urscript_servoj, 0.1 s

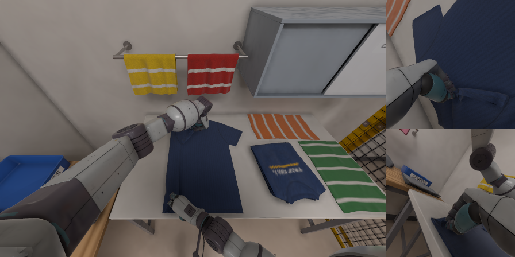R joints -11 28 -41 123 14 -15 -7, 315 98 38, 39 48 -79, 51 60 61, 0, tips 21 47 154, 29 65 155, 6 60 153. L joints 69 5 -73 50 46 -72 -45, 815 -10 42, 23 63 -74, -14 78 61, 0, tips 19 -53 153, 31 -66 156, 6 -60 155. Torso joints 562. Base. Head 0 46. Camera 117 0 764, 69 0 -72, 0 -100 0
servoj([-0.1950, 0.4972, -0.7229, 2.1528, 0.2474, -0.2643, -0.1227]) # right
rq_move(255) # right
set_thumb([0.021, 0.047, 0.154]) # right
set_index([0.029, 0.065, 0.155]) # right
set_middle([0.006, 0.060, 0.153]) # right
servoj([1.2014, 0.0791, -1.2740, 0.8714, 0.8014, -1.2541, -0.7927]) # left
rq_move(255) # left
set_thumb([0.019, -0.053, 0.153]) # left
set_index([0.031, -0.066, 0.156]) # left
set_middle([0.006, -0.060, 0.155]) # left
set_torso([0.562])
set_base([0.000, 0.000, 0.0000])
set_head([-0.0017, 0.8037])

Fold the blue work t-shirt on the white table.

servoj([-0.1930, 0.4997, -0.7224, 2.1527, 0.2496, -0.2641, -0.1212]) # right
set_thumb([0.025, 0.082, 0.138]) # right
set_index([0.029, 0.041, 0.144]) # right
set_middle([0.007, 0.053, 0.149]) # right
servoj([1.2020, 0.0749, -1.2742, 0.8674, 0.8007, -1.2541, -0.7923]) # left
set_thumb([0.023, -0.070, 0.148]) # left
set_index([0.029, -0.053, 0.151]) # left
set_middle([0.006, -0.055, 0.152]) # left
set_base([0.000, 0.000, 0.0003])
